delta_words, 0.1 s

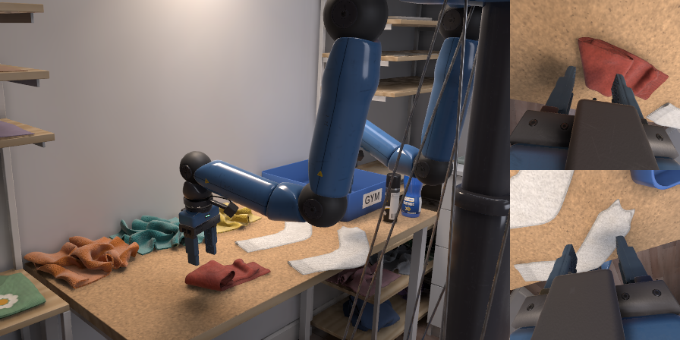R 266 473 1548, -1 100 0, 82 0 57, 58. L -121 528 1184, 4 100 8, 58 -9 81, 54. Base. Camera 615, 0 26 97, 100 -1 0

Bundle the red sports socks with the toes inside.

R right 0 L down 4 near 1 tipaway 1 ccw 1 tipright 1 B500500500
